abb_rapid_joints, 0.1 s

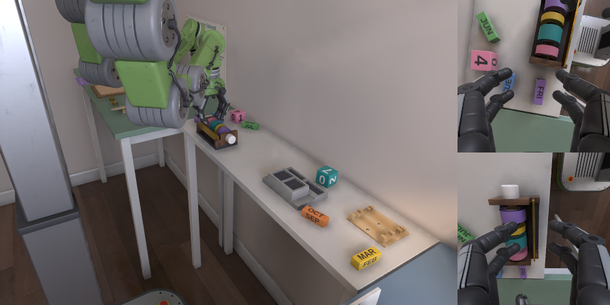R joints -51 23 48 32 136 126 5, 431 231 110, 2 3 -100, -100 -2 -2, 43, tips 18 -30 147, 18 29 147, -18 29 146, -18 -29 146. L joints 34 6 55 50 127 163 91, 494 383 125, 6 -34 -94, -99 -17 0, 60, tips 18 38 146, 18 -38 147, -18 -38 147, -18 38 147. Torso joints 778. Base. Camera -68 -750 586, 44 75 -49, 87 -50 1
T_ROB_R: MoveAbsJ [-50.5,23.0,48.1,31.8,136.1,125.8,5.2], vmax, fine, tool0;
T_ROB_R: g_MoveTo 43.0;
T_ROB_R: Set_thumb [18.2,-29.6,146.8];
T_ROB_R: Set_index [18.4,29.4,146.7];
T_ROB_R: Set_middle [-18.4,29.3,146.4];
T_ROB_R: Set_ring [-18.4,-29.3,146.5];
T_ROB_L: MoveAbsJ [34.0,5.6,55.5,49.9,127.0,163.2,90.8], vmax, fine, tool0;
T_ROB_L: g_MoveTo 60.4;
T_ROB_L: Set_thumb [18.1,38.0,146.3];
T_ROB_L: Set_index [18.4,-38.4,146.7];
T_ROB_L: Set_middle [-18.4,-38.4,146.5];
T_ROB_L: Set_ring [-18.4,38.1,146.9];
Set_torso [778.3];
Set_base [0.0,0.0,0.0];

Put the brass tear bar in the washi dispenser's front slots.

T_ROB_R: MoveAbsJ [-52.9,10.3,59.1,41.5,131.4,127.2,5.5], vmax, fine, tool0;
T_ROB_R: g_MoveTo 44.4;
T_ROB_R: Set_thumb [18.2,-30.2,147.0];
T_ROB_R: Set_index [18.4,29.9,146.8];
T_ROB_R: Set_middle [-18.4,30.0,146.5];
T_ROB_R: Set_ring [-18.4,-30.2,146.4];
T_ROB_L: MoveAbsJ [34.0,5.3,55.8,50.0,126.9,163.3,90.7], vmax, fine, tool0;
T_ROB_L: g_MoveTo 60.7;
T_ROB_L: Set_thumb [18.1,38.1,146.3];
T_ROB_L: Set_index [18.4,-38.7,146.7];
T_ROB_L: Set_middle [-18.4,-38.3,146.6];
T_ROB_L: Set_ring [-18.4,37.4,146.2];
Set_base [0.1,-0.1,0.0];
